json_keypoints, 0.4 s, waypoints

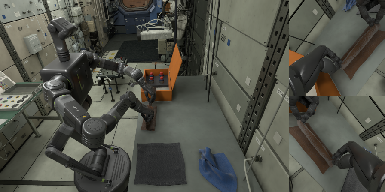R 459 -100 78, 0 0 -100, 96 28 0, 0, tips 16 37 125, 25 51 126, 8 49 126, -10 43 56, -22 42 51. L 475 103 77, 0 1 -100, -92 40 0, 0, tips 15 -36 125, 25 -48 125, 8 -48 126, -10 -43 56, -22 -42 51. Base. Camera 531 -920 797, -8 83 -55, 100 5 -7
{"right": {"points": [459.5, -100.0, 197.9, 449.8, -102.9, 77.9, 468.9, -97.2, 77.9], "thumb": [16.4, 37.3, 125.2], "index": [24.8, 51.3, 126.0], "middle": [8.0, 48.8, 126.1], "ring": [-9.7, 42.7, 56.0], "little": [-22.0, 41.7, 51.2]}, "left": {"points": [475.3, 102.2, 196.6, 466.1, 107.0, 76.7, 484.5, 99.1, 76.6], "thumb": [15.1, -35.9, 125.0], "index": [25.1, -48.3, 125.1], "middle": [7.5, -48.5, 125.8], "ring": [-10.2, -43.3, 55.9], "little": [-21.9, -41.9, 50.9]}, "base": [0.0, 0.0, 0.000]}

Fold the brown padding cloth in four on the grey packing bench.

{"right": {"points": [470.6, -100.6, 204.9, 460.9, -103.6, 84.9, 480.0, -97.9, 84.8], "thumb": [17.4, 62.0, 115.4], "index": [20.5, 38.9, 120.8], "middle": [4.7, 37.1, 119.5], "ring": [-9.8, 42.4, 55.9], "little": [-21.7, 41.7, 51.2]}, "left": {"points": [485.6, 101.1, 204.2, 476.4, 105.9, 84.2, 494.7, 97.9, 84.2], "thumb": [17.3, -60.9, 115.1], "index": [20.2, -37.3, 120.0], "middle": [4.6, -36.9, 119.0], "ring": [-10.2, -43.7, 55.3], "little": [-21.5, -41.7, 51.4]}, "base": [-0.1, 0.1, 0.000]}
